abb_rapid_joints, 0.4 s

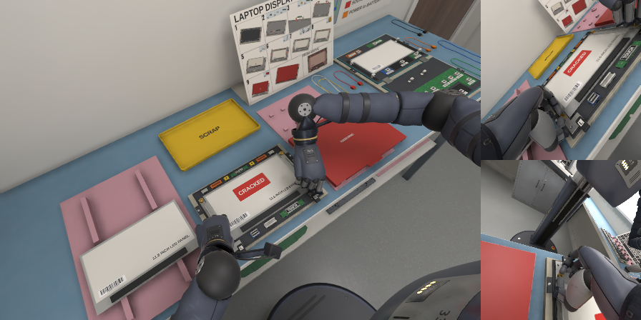R joints 62 39 -74 92 108 -97 -102, 409 -152 2, -5 3 -100, -90 44 6, 1, tips 18 35 106, 19 56 108, 7 45 63, -10 42 56, -22 42 51. L joints 23 45 -47 134 23 -77 42, 423 127 5, 6 -2 -100, -93 37 -6, 0, tips 18 -35 106, 19 -56 108, 6 -43 70, -10 -40 62, -21 -39 56. Torso joints 644. Base. Camera 216 185 634, 50 -30 -82, -57 -82 -5
T_ROB_R: MoveAbsJ [61.7,39.0,-74.1,92.2,108.0,-97.1,-101.6], vmax, fine, tool0;
T_ROB_R: g_MoveTo 0.9;
T_ROB_R: Set_thumb [17.6,34.8,106.0];
T_ROB_R: Set_index [18.6,56.2,108.0];
T_ROB_R: Set_middle [6.7,45.1,62.7];
T_ROB_R: Set_ring [-10.3,41.8,55.9];
T_ROB_R: Set_little [-21.8,41.8,50.7];
T_ROB_L: MoveAbsJ [23.1,44.8,-46.8,133.9,22.8,-77.3,41.8], vmax, fine, tool0;
T_ROB_L: g_MoveTo 0.2;
T_ROB_L: Set_thumb [17.6,-34.6,106.4];
T_ROB_L: Set_index [18.9,-56.1,108.5];
T_ROB_L: Set_middle [5.9,-43.4,70.1];
T_ROB_L: Set_ring [-10.0,-40.4,62.2];
T_ROB_L: Set_little [-21.3,-39.5,56.0];
Set_torso [643.7];
Set_base [0.0,0.0,0.0];

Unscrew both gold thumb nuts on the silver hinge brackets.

T_ROB_R: MoveAbsJ [61.5,40.6,-73.7,93.4,108.8,-94.2,-97.9], vmax, fine, tool0;
T_ROB_R: g_MoveTo 0.0;
T_ROB_R: Set_thumb [17.5,34.1,106.1];
T_ROB_R: Set_index [18.6,56.5,108.1];
T_ROB_R: Set_middle [6.8,45.1,62.6];
T_ROB_R: Set_ring [-10.6,42.0,55.7];
T_ROB_R: Set_little [-21.4,41.8,50.6];
T_ROB_L: MoveAbsJ [24.1,47.2,-46.9,133.2,27.8,-72.8,36.8], vmax, fine, tool0;
T_ROB_L: g_MoveTo 0.0;
T_ROB_L: Set_thumb [17.6,-33.5,105.9];
T_ROB_L: Set_index [18.9,-56.6,108.5];
T_ROB_L: Set_middle [5.8,-43.4,70.8];
T_ROB_L: Set_ring [-10.1,-40.6,62.8];
T_ROB_L: Set_little [-21.0,-39.5,55.9];
Set_torso [642.9];
